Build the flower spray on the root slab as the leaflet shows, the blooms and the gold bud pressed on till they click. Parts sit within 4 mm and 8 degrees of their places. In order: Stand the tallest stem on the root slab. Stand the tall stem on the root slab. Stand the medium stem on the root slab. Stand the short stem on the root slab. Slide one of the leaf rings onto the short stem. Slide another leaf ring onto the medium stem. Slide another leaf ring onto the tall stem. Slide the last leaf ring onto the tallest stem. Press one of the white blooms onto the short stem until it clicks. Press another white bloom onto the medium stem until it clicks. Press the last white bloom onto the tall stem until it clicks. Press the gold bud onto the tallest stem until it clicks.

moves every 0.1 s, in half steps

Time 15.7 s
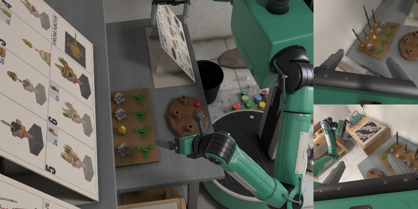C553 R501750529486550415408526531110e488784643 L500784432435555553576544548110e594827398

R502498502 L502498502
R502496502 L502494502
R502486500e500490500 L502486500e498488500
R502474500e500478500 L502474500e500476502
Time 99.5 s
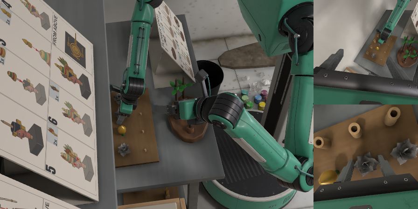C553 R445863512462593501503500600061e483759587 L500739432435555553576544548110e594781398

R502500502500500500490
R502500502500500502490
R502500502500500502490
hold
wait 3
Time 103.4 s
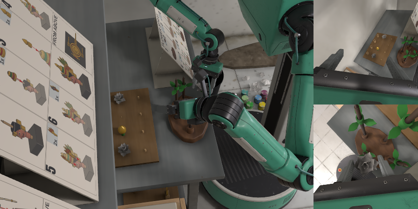C553 R532823511484592465410501544060e477740590 L500739432435555553576544548110e594781398

R486508465
R490512476
R496516489
R500520500
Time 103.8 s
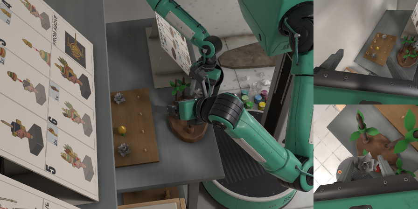C553 R530826506484592466410501544060e477741586 L500739432435555553576544548110e594781398

R501522504
R501524504
R499532504502500500500
R497540506
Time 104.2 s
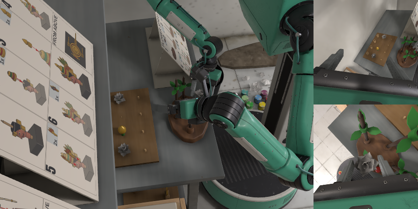C553 R531827506483592464410501544061e478742586 L500739432435555553576544548110e594781398

R497542508
hold
hold
hold
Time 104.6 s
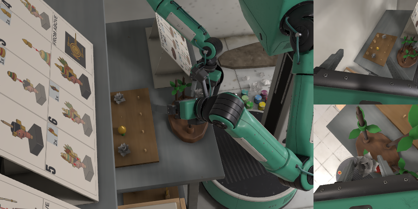C553 R530830507483592465410500544050e478743586 L500739432435555553576544548110e594781398

R498530502502500498490
R502502500500500500460
R503494505500500502460
R503496505500500502473
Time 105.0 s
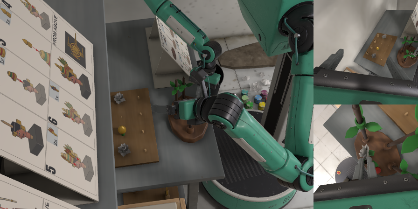C553 R530832506483592465410500544008e478745586 L500739432435555553576544548110e594781398

R502496502
hold
hold
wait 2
L501498504
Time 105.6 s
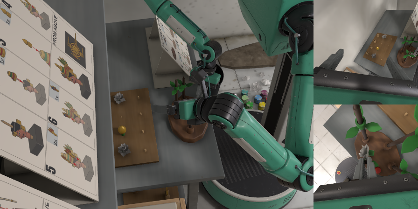C553 R530831506483592465410500544007e478745586 L500739432435555553576544548110e594781398

L497502508e500498498
L489506514500498500500e503494494
L482510519500498502500e508490491
L477516524502496502500e510488490
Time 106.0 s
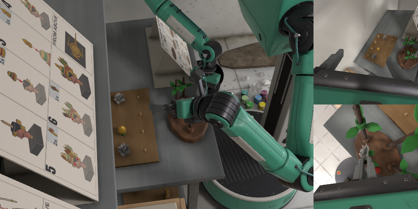C553 R530831506483592465410500544007e478745586 L497741434434554552575544548110e595780397

L474524530502496502500e515484486
L471530537501496504500e517480483
L470538541501496504500e520476481
L472550544503496505500e522474482
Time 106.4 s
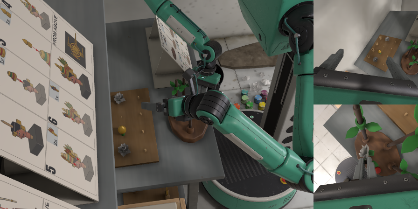C553 R530831506483592465410500544007e478745586 L490748442432553551573545551110e599775393

L475558546505496505500e526472480
L483568548505496505500e528468479
L493576548505496505500e531464477
L508584548508498503500e531460477
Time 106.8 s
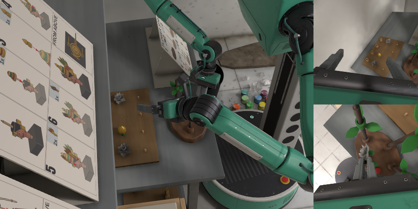C553 R530831506483592465410500544007e478745586 L486763451429548551570546555110e605768388

L520588546511498504500e534458478
L535592543513498504500e536456478
L552592540513500504500e536454480
L567588534516500503500e536452482
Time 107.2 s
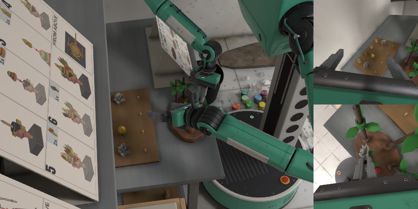C553 R530832506483592465410500544007e478745586 L492783460427541555568542560110e613759384

L580580529518500501500e535450484
L591572523520500500500e533450486
L600562518523498498500
L605550515525496498500
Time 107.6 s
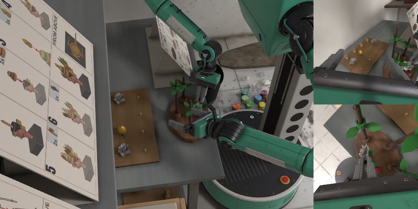C553 R530832506483592465410500544007e478745586 L512799464427532560568532566110e622748381

L608536511525496498500
L608524507523496498500
L605514503523496498500e523454496
L598506499523494498500e517458497
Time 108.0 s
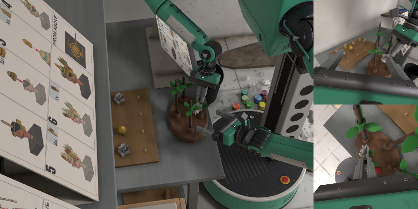C553 R530831506483592465410500544007e478745586 L535806465425522562565519573110e629737379

L588496498523494498500e521462498
L580492496521494498500e519464497
L570490496517494497500
L556488496514494499500
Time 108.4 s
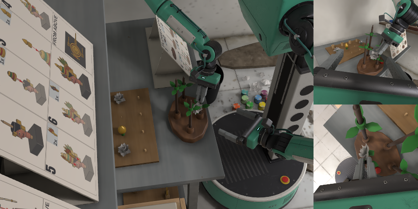C553 R530832506483592465410500544007e478745586 L552805463422514560562506579110e633729379

L545488498510496500500
L531490497508496499500
L518494499
hold
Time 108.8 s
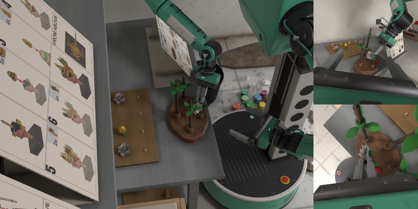C553 R530832506483592465410500544007e478745586 L559803462420511559559500581110e635726380

hold
L502498502
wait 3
L501498504
L503498507
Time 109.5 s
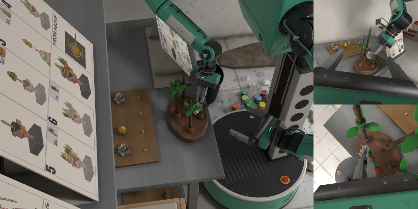C553 R530832506483592465410500544007e478745586 L560803462420511559559500581110e635726380

hold
L502498502
hold
hold
L495518517500500500492
